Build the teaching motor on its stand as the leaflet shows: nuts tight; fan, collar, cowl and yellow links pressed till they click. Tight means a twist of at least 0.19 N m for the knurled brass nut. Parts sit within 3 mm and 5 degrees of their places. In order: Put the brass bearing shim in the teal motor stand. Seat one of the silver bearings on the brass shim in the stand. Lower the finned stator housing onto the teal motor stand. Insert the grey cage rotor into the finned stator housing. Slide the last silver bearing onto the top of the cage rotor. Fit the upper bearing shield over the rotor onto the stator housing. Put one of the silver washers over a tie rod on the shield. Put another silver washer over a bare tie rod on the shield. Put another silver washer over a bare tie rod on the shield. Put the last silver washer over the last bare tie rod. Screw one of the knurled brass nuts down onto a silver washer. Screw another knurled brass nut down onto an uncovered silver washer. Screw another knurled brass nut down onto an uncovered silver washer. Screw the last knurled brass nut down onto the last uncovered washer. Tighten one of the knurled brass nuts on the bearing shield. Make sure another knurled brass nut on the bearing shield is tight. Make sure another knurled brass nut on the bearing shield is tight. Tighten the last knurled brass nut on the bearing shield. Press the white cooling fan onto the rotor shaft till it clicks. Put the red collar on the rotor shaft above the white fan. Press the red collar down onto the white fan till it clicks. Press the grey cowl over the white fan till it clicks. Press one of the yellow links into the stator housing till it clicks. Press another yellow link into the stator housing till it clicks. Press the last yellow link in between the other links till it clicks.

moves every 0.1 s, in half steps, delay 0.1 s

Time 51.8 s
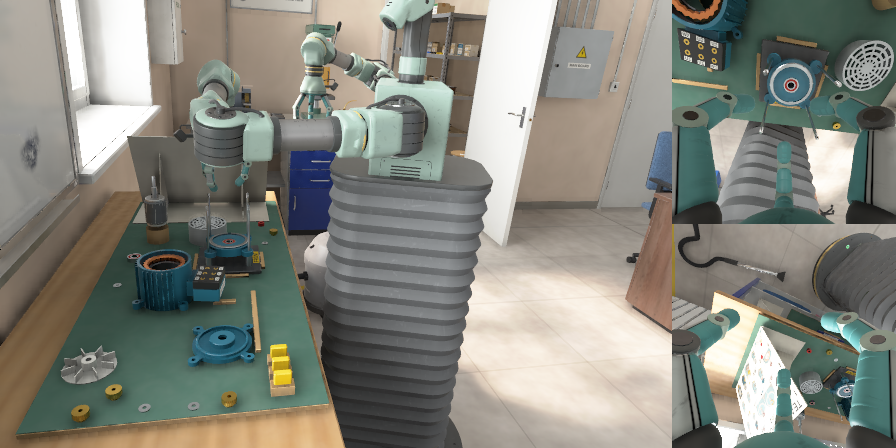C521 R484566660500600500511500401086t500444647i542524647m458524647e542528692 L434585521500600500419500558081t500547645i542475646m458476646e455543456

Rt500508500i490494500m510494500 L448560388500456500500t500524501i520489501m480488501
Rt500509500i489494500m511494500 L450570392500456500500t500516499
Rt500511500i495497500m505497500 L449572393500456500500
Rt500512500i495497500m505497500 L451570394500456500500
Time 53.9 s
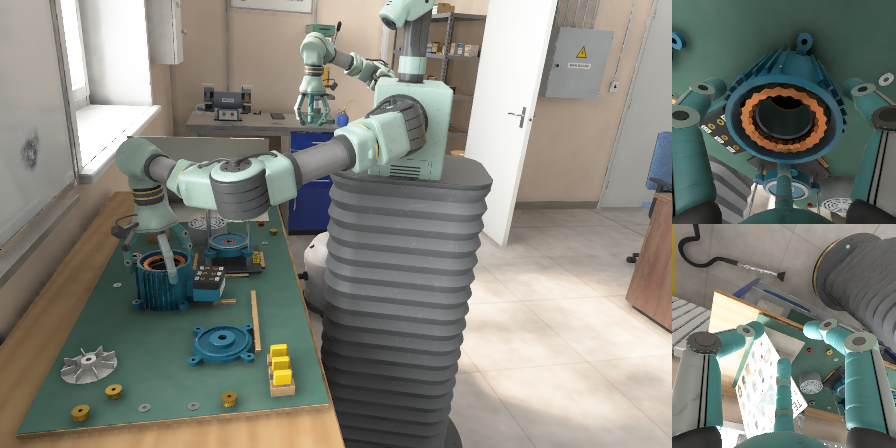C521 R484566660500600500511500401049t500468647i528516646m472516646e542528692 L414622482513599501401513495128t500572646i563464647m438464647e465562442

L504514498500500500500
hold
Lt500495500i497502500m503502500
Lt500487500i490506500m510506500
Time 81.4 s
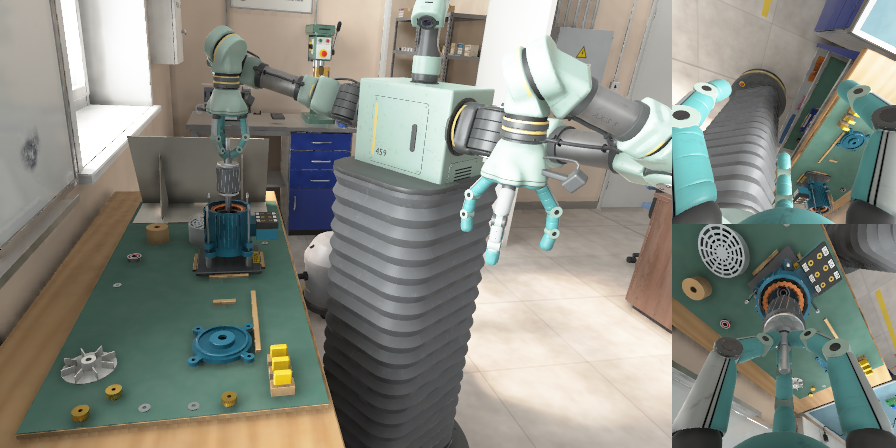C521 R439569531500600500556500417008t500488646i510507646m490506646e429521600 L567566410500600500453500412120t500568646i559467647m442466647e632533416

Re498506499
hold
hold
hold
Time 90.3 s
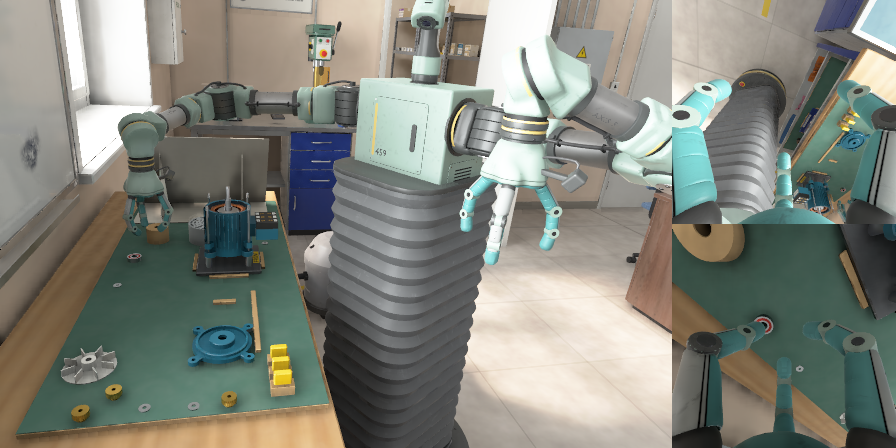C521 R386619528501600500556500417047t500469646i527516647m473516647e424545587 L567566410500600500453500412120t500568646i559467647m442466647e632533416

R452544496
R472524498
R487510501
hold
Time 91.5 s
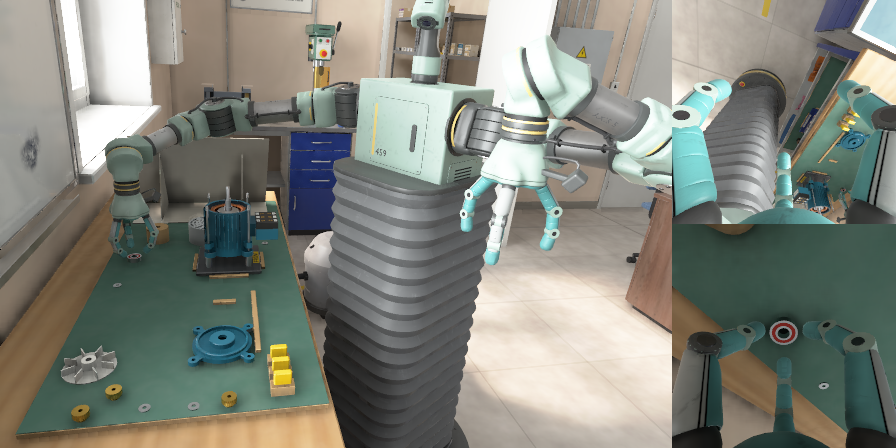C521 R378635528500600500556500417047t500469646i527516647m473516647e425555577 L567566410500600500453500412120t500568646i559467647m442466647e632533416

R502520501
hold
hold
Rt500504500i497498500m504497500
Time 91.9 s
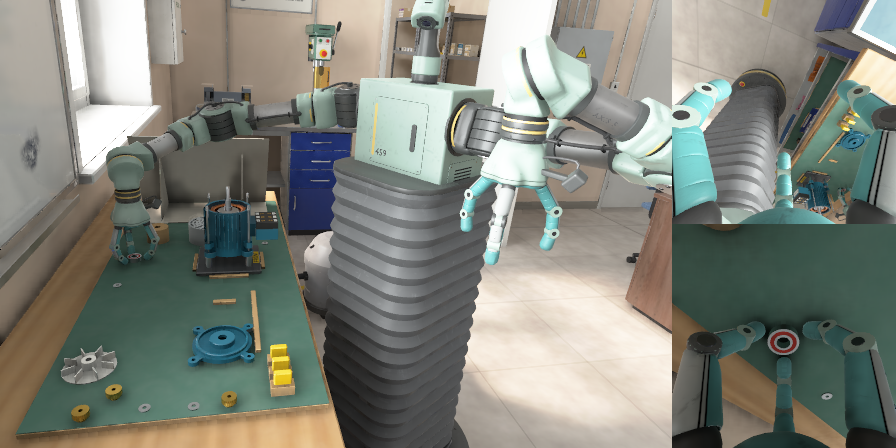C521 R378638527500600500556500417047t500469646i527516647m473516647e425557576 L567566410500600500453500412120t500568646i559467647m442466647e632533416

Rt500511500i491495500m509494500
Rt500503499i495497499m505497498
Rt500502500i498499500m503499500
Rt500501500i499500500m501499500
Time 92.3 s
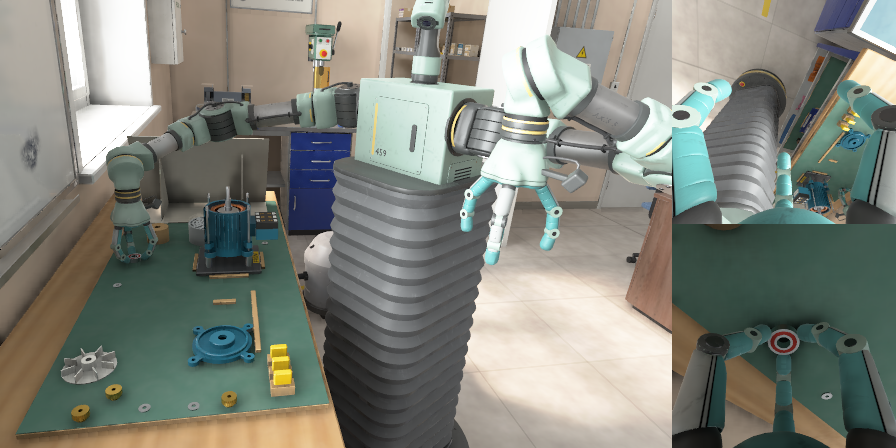C521 R378638527500600500556500417034t500474646i521512646m479512646e425557576 L567566410500600500453500412120t500568646i559467647m442466647e632533416

Rt500507499i493496498m508496498
Rt500511496i487492494m514492494
Rt500501500i500499500m501500500
Rt500505499i494497498m506496498
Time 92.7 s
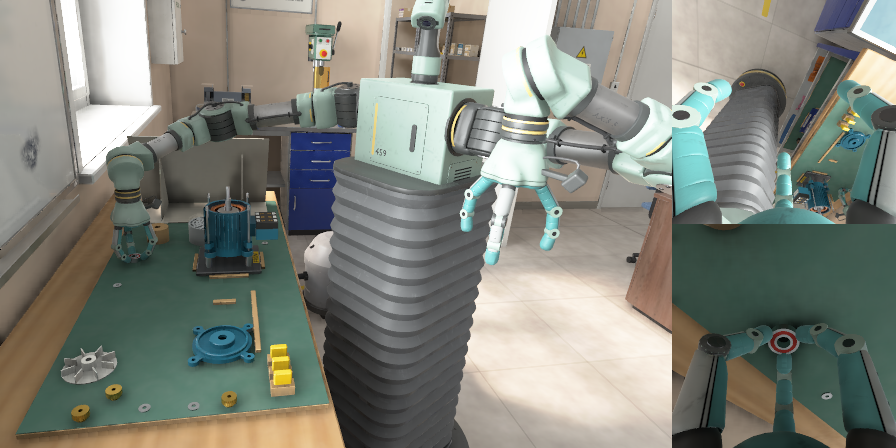C521 R378638527500600500556500417029t500477646i520511646m481511646e425557576 L567566410500600500453500412120t500568646i559467647m442466647e632533416

Rt500510496i488493495m512492494
Rt500513494i484491492m516490491
Rm515490492
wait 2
R503476502i486491493
R505452503
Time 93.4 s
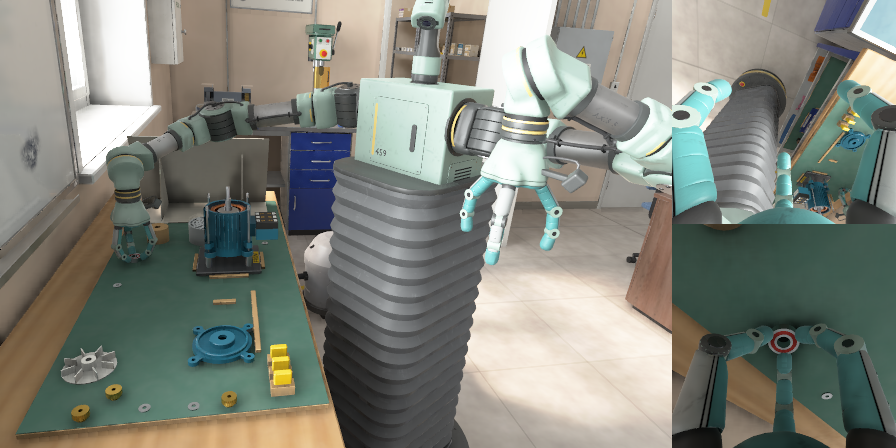C521 R378638527500600500556500417027t500478646i519511646m482511646e425556576 L567566410500600500453500412120t500568646i559467647m442466647e632533416

R512418503
R527396503
R545382504e495430543
R566380506e500428553
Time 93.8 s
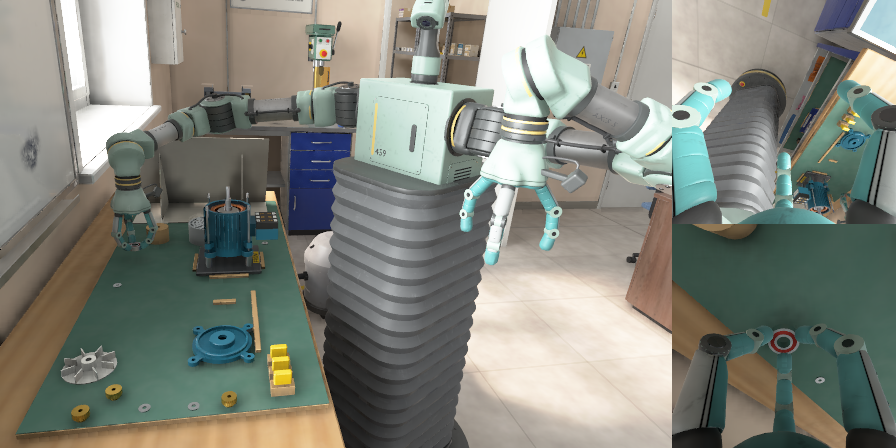C521 R380625527500600500556500417027t500478646i519511646m482511646e424547583 L567566410500600500453500412120t500568646i559467647m442466647e632533416

R586388508
R600398509
R610408509
R614414509
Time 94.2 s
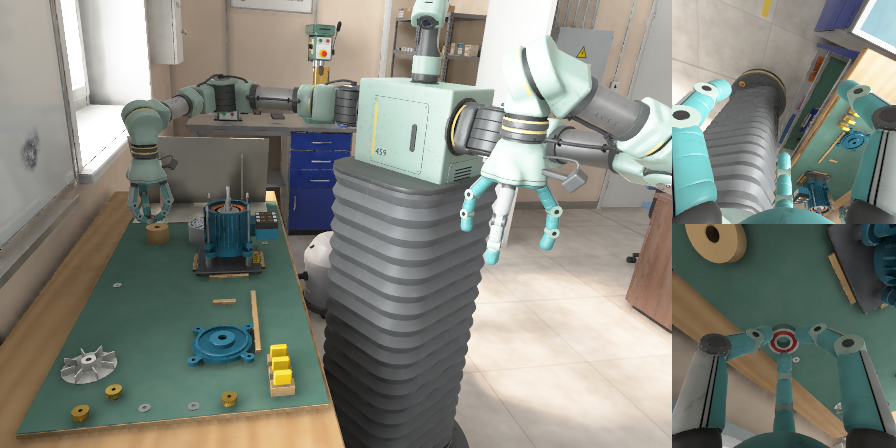C521 R392608528499600500556500417027t500478646i519511646m482511646e425539591 L567566411500600500453500412120t500568646i559467647m442466647e632533416

R617418509
R617418509
R617418509m514489492
R617420509
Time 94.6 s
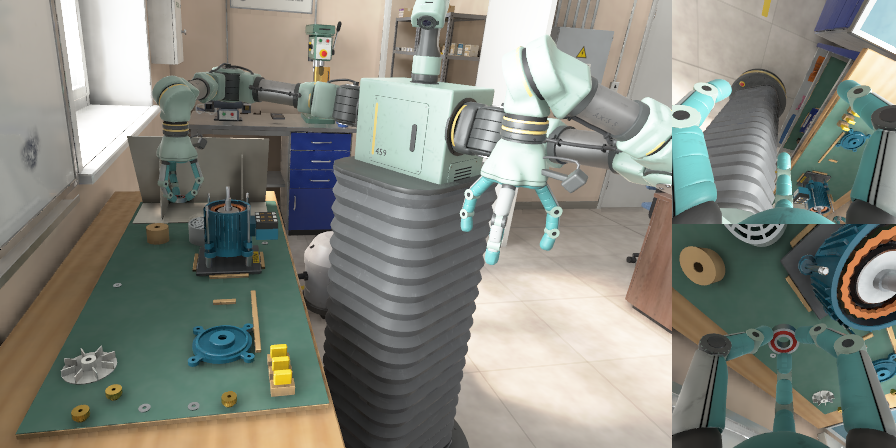C521 R411594529499600500556500417027t500478646i519511646m482511646e427533599 L567566411500600500453500412120t500568646i559467647m442466647e632533416

R615428508
R610442509
R589472507
R564500505
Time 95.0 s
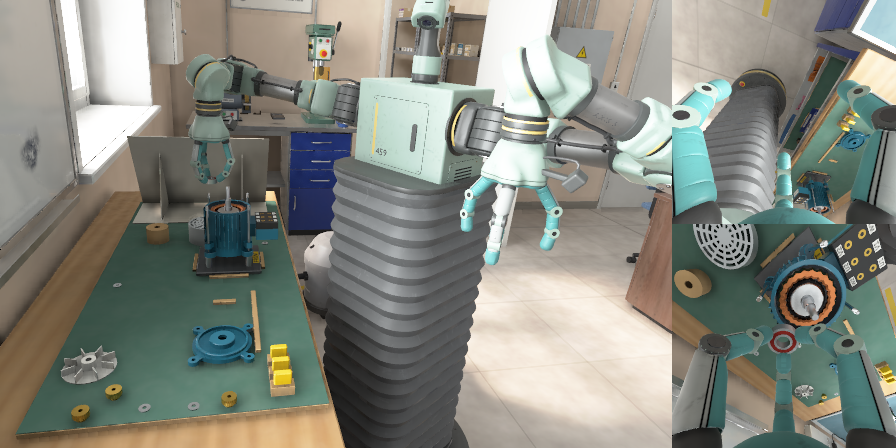C521 R431582531499600500556500417027t500478646i518511646m482510646e428528601 L567566410500600500453500412120t500568646i559467647m442466647e632533416

R534512504
R515508503
hold
hold
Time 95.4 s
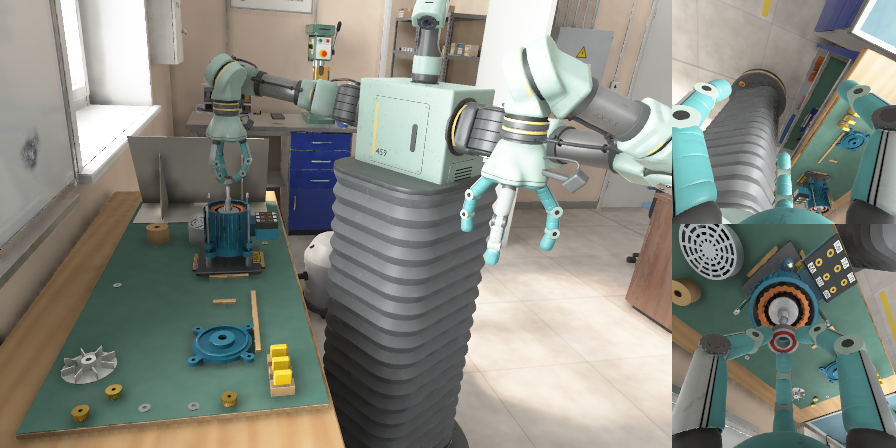C521 R439582531500600500556500417027t500478646i518511646m482510646e428528600 L567566410500600500453500412120t500568646i559467647m442466647e632533416

hold
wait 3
R499500502
hold
hold
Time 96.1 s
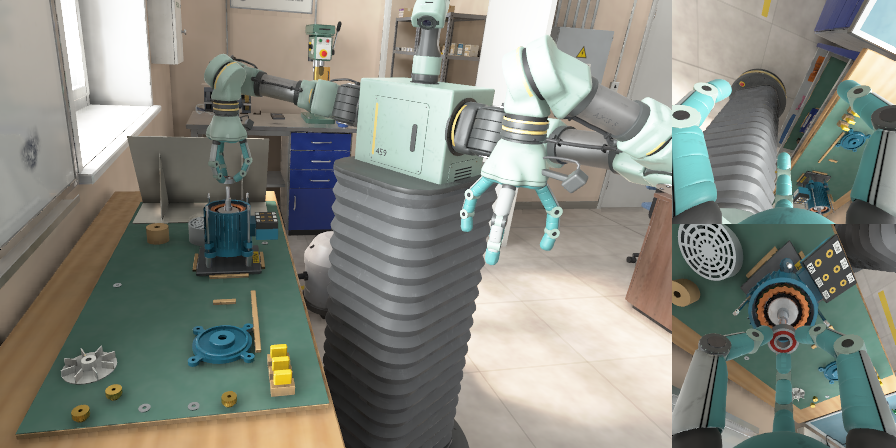C521 R439582531500600500556500417027t500478646i518511646m482510646e428529601 L567566410500600500453500412120t500568646i559467647m442466647e632533416

Ri487490493m514490492
hold
hold
R502504504
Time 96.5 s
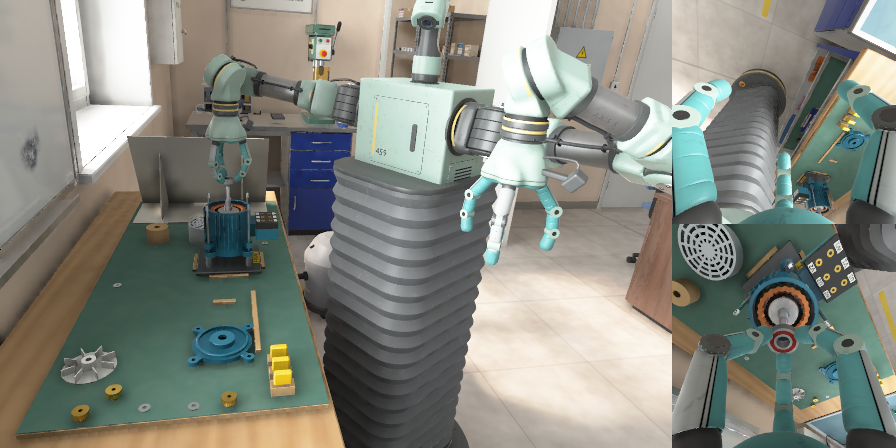C521 R439582531500600500556500417027t500477646i519510646m482510646e428529601 L567566410500600500453500412120t500568646i559467647m442466647e632533416

R502512504
R502524504
R502534504
R501540503
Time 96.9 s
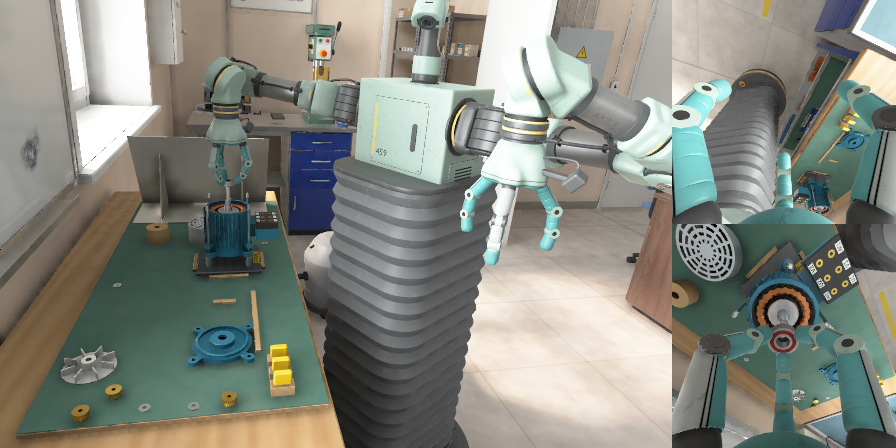C521 R439585531500600500556500417027t500477646i519510646m482510646e428531601 L567566410500600500453500412120t500568646i559467647m442466647e632533416

R501538503e498512499
R501526503
Ri487491493m513490493
hold
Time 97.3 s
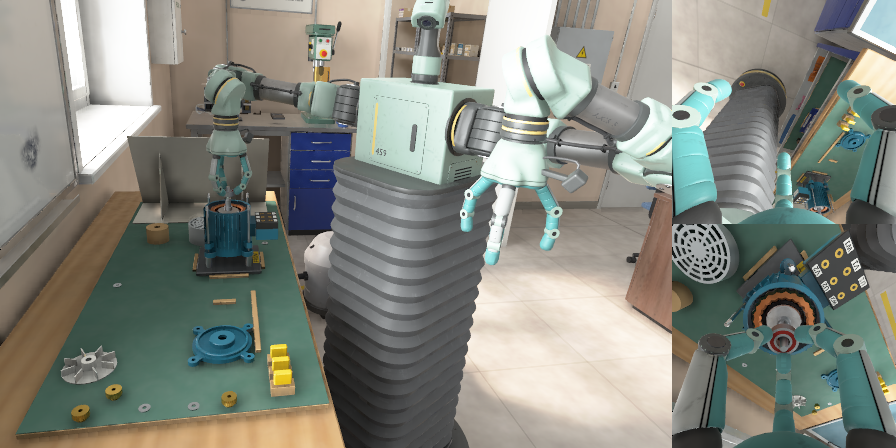C521 R439591531500600500556500417027t500477646i519510646m482510646e427532601 L567566410500600500453500412120t500568646i559467647m442466647e632533416

hold
R502498501
R502502501
R502506501
R501510503
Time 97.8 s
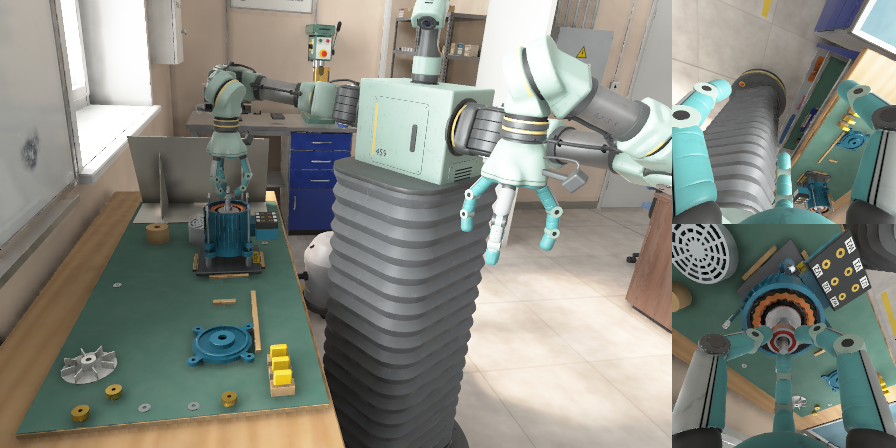C521 R439592531500600500556500417027t500477646i519510646m482510646e427532601 L567566410500600500453500412120t500568646i559467647m442466647e632533416

R501510503
R501510503
R501510503
R501510503
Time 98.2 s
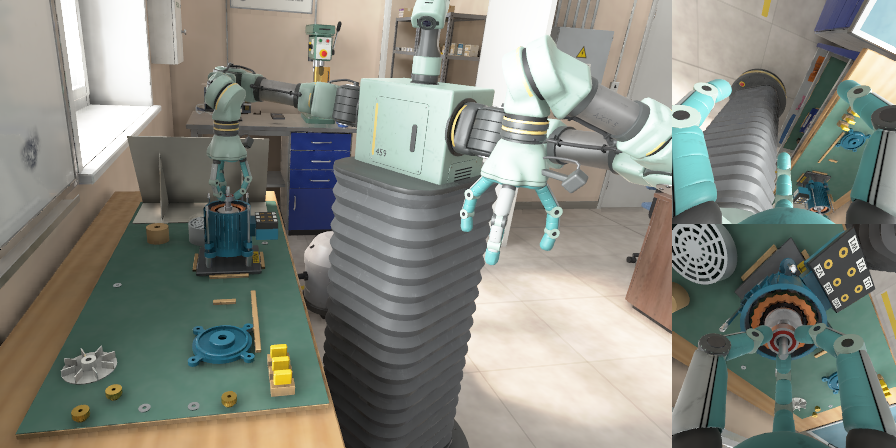C521 R439594531500600500556500417027t500477646i519510646m482510646e427534601 L567566410500600500453500412120t500568646i559467647m442466647e632533416

R501510503
R502510501
R503512502
R503512502
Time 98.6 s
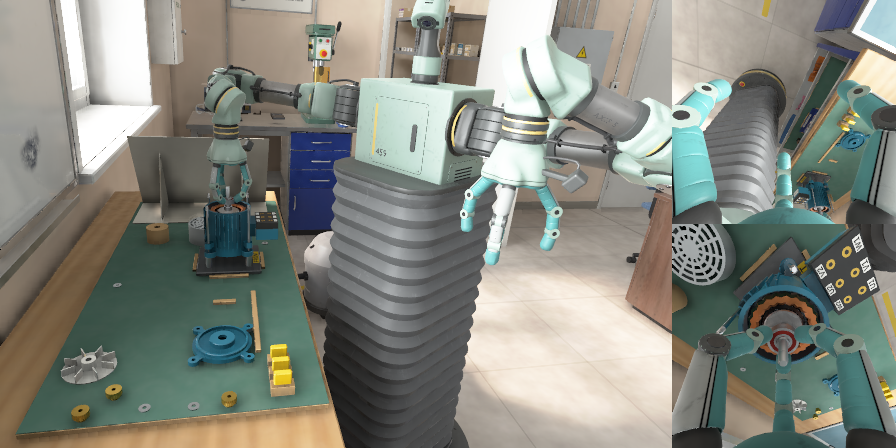C521 R439596531500600500556500417027t500477646i519510646m482510646e427535601 L567566410500600500453500412120t500568646i559467647m442466647e632533416

R501510503
R501506503m512489493
hold
hold
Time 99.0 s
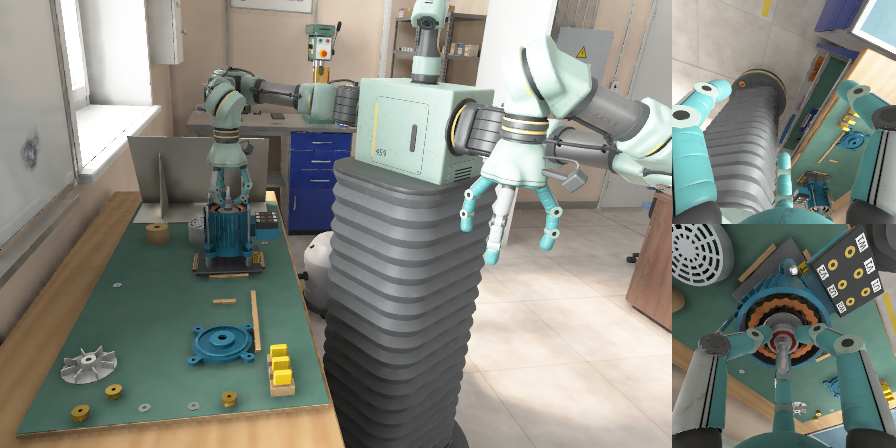C521 R439598531500600500556500417027t500477646i519510646m482510646e427536601 L567566410500600500453500412120t500568646i559467647m442466647e632533416

hold
Rt500507497i493496497m506495497
Rt500501500i500500501m501500500
Rt500499500i501501500m499501500
Rt500497500i503501500m498501500
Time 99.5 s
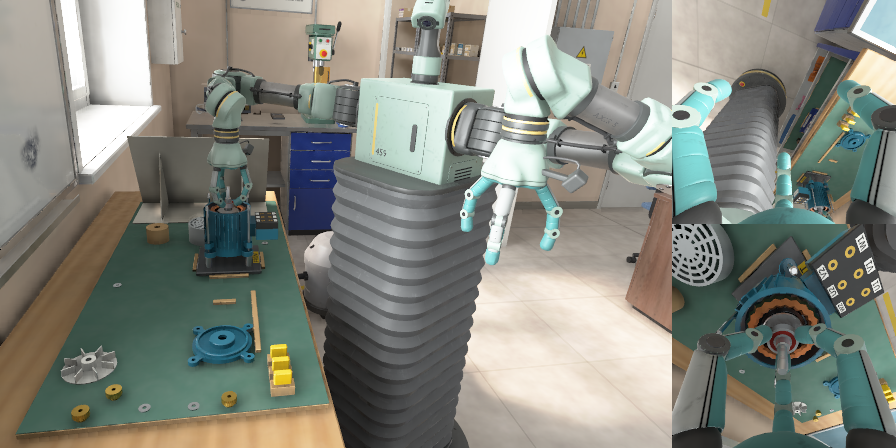C521 R439598531500600500556500417029t500477646i519511646m481510646e427536601 L567566410500600500453500412120t500568646i559467647m442466647e632533416

Rt500496499i503501499m497501499
Rt500497500
Ri502501500m497502500
Ri502502501m497502501
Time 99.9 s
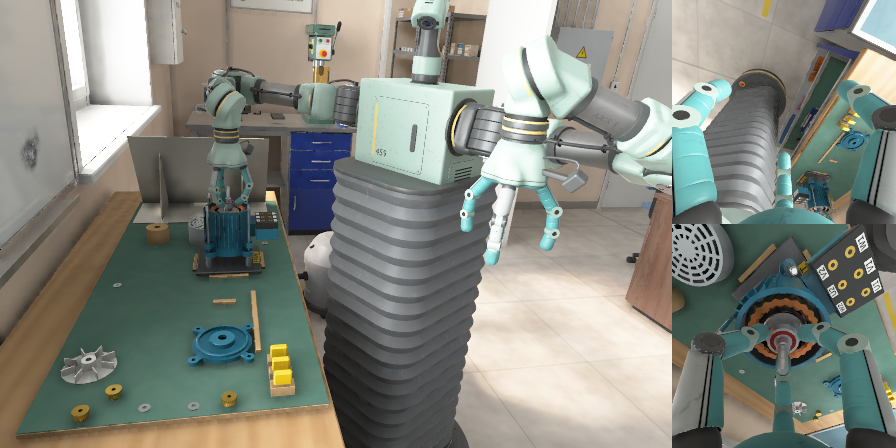C521 R439598531500600500556500417036t500472646i522512646m478512645e427536601 L567566410500600500453500412120t500568646i559467647m442466647e632533416

R501490503t500499500i502502501m498502501
R501476503
R501456503m499501500
R502442501i501500500m499501500
R502438501
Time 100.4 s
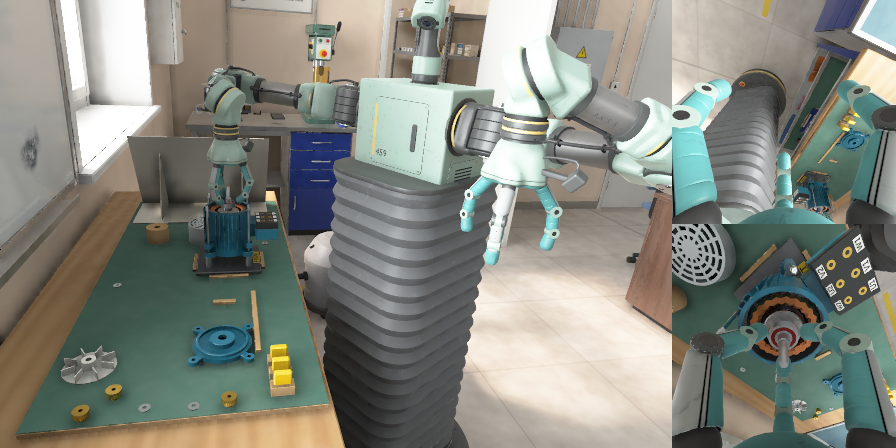C521 R439595531500600500556500417041t500471646i524514646m476514646e427534601 L567566410500600500453500412120t500568646i559467647m442466647e632533416

R502442501i501500500
R502456504
hold
R501490503
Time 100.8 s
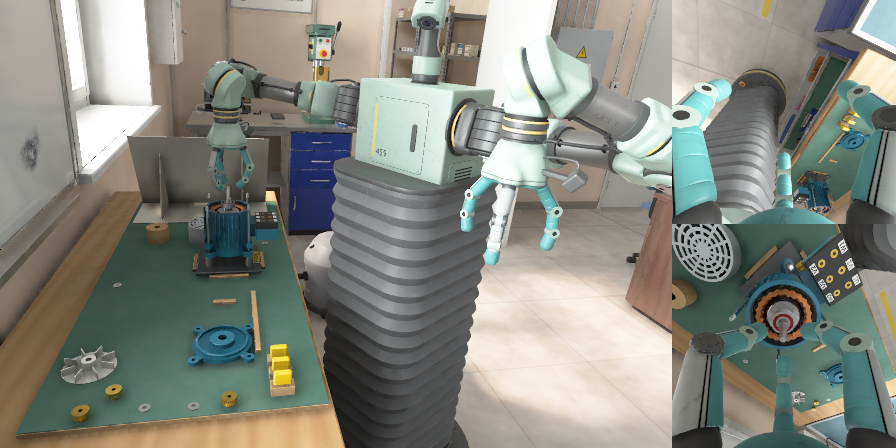C521 R439586531500600500556500417042t500471646i525514646m475514646e428530601 L567566410500600500453500412120t500568646i559467647m442466647e632533416

hold
hold
Rt500497501i502502501m498502501
Rt500484505i513508504m487508504
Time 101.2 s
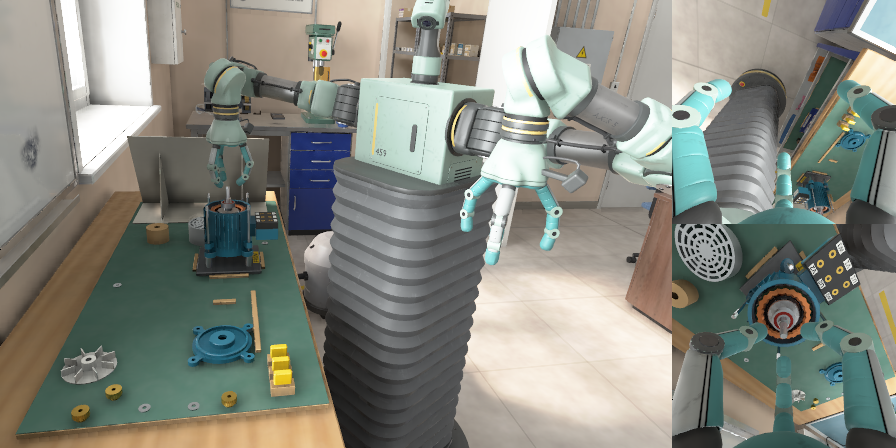C521 R439585531500600500556500417042t500471646i525514647m475514646e428529601 L567566410500600500453500412120t500568646i559467647m442466647e632533416

Rt500466505i529517504m471517504
Rt500458500i539522500m461522500
Rt500465496i533519496m467519496
Rt500479495
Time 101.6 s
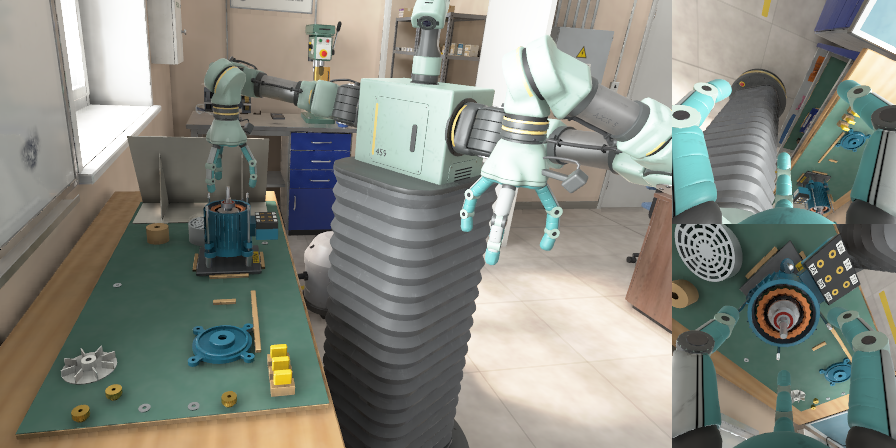C521 R439585531500600500556500417130t500427649i563536650m437536650e428529601 L567566410500600500453500412120t500568646i559467647m442466647e632533416

hold
hold
hold
hold
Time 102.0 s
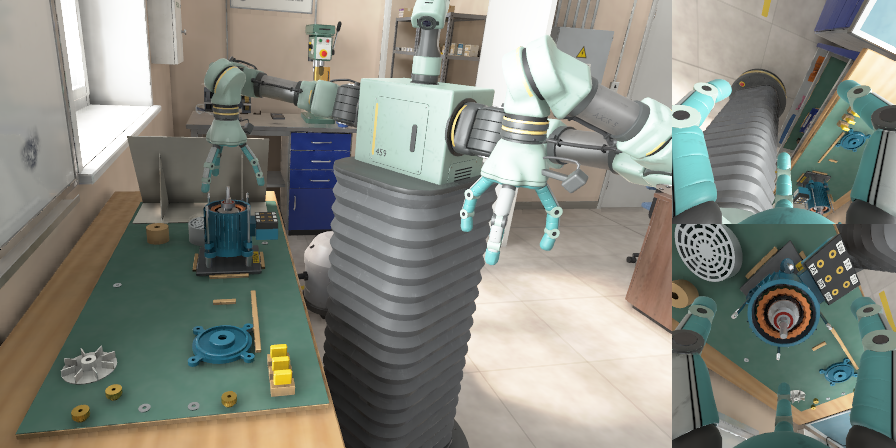C521 R439585531500600500556500417142t500418647i571541647m429541647e428529601 L567566410500600500453500412120t500568646i559467647m442466647e632533416

R498506477t500512500i493496500m507496500
R492516451t500513500i490494500m510494500
R485528415t500511500i491495500m510495500
R481536393t500507499i491495499m509495499 Lt500496500i497501500m503502500
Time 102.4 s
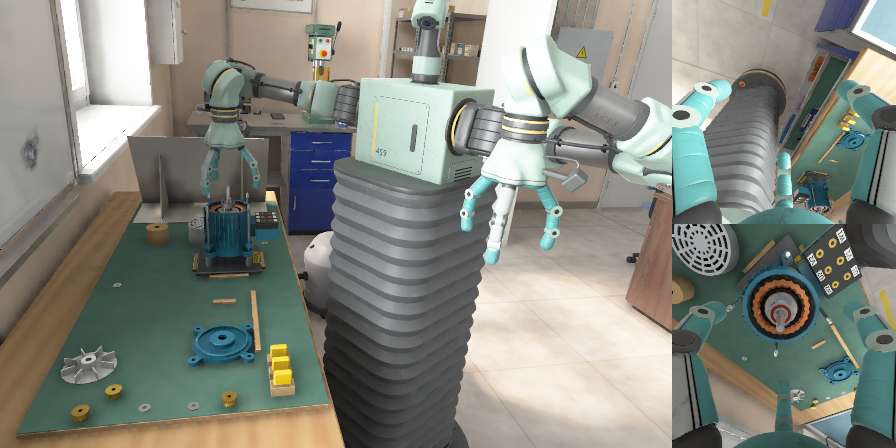C521 R438586527500600500556500417127t500429647i562536647m438536647e427530598 L567566411500600500453500412120t500568646i559467647m442466647e632533416

R480540376t500506500i491495500m509495500 Lt500488500i490505500m510506500
R482544370t500505500i491495500m509494500 Li490505500m510506500
R487546368t500505500i490494500m510494500 Lt500492500i490505500m510506500
R493546370t500507500i491494500m510494500 Lt500496500i490506500m510506500
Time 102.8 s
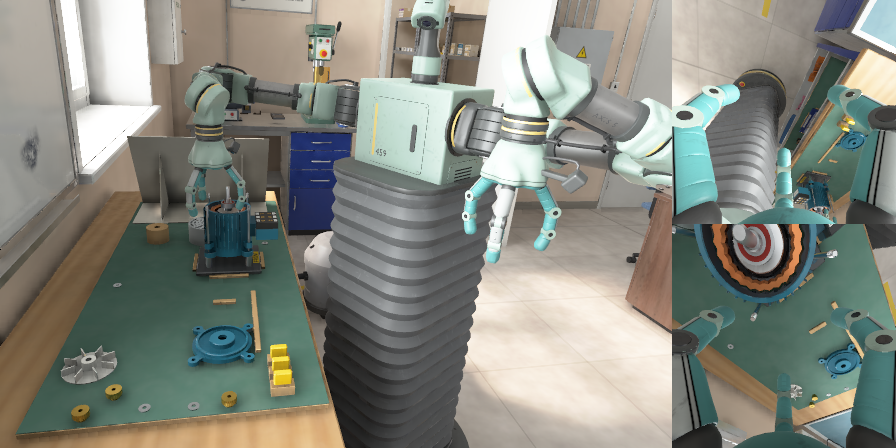C521 R434593505501600501556500417106t500437647i552530647m448530647e424532578 L567566410500600500453500412099t500557646i550471647m451471647e632533416

R505546371t500508500i490494500m510494500e517524364 Lt500496500i490506500m510506500
R512546371t500508500i490494499m510494498 Lt500495500i490506497m510506496
R524546371t500508500i490494495m510494494 Lt500492500i490506492m510506491
R534546374t500508500i489494490m510494490 Lt500492500i490506489m511506487
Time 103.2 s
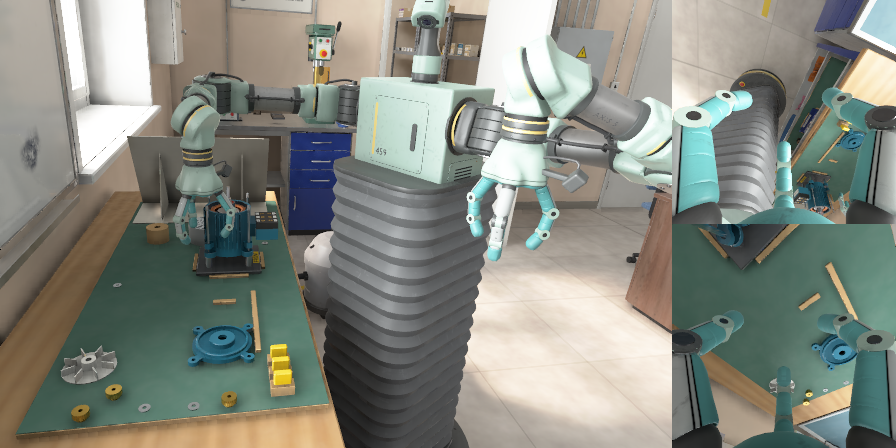C521 R435603480501600501556500417077t500447647i538522645m463521644e427538550 L567566410500600500453500412072t500550646i536479644m465480643e632533416

R548546378t500508500i495497494m505497494 Lt500488494i489506489m510506490
R556546381t500512494i497498495m503499496 Lt500488490i490506493m510506494
R564548387t500512490 Lt500488488i492505497m503502498
R565550389t500505499i496498497m504498498 Lt500489492i497502499m505503500
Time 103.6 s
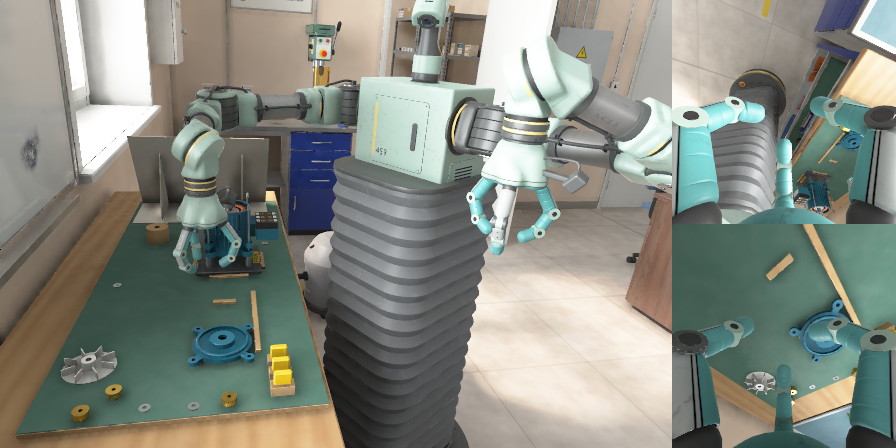C521 R442610461501600501556500417059t500459643i531518638m469518638e434542534 L567566410500600500453500412046t500537639i525486633m476486633e632533416

R564554398t500499501i500500499m500500499 Lt500492496i497502500
R556558410t500502497 Lt500494498i498501500
R542560437t500505497i496498499m504497499 Lt500503501i496502498m503502498
R526554462t500501497i501501500m499500500 Lt500497500i499500500m500500499
